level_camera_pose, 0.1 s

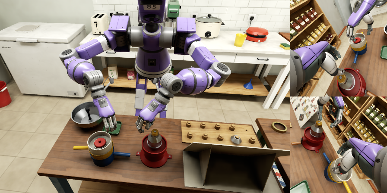R -165 624 593, 0 100 0, 49 0 -87, 56, tips 15 12 124, 21 82 125, 4 83 125, -13 83 122. L 3 596 551, -7 100 4, 73 3 68, 42, tips 15 -19 124, 24 -75 125, 6 -75 126, -10 -40 66. Base. Camera 827, 0 62 79, 100 0 0
R459656398500600500549500413056t500500500i500500500m500500500r500500500 L501649388493600504573503568042t500500500i500500500m500500500r500500500 B500500500

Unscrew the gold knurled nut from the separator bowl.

L508650388498600501580501560041i500500501
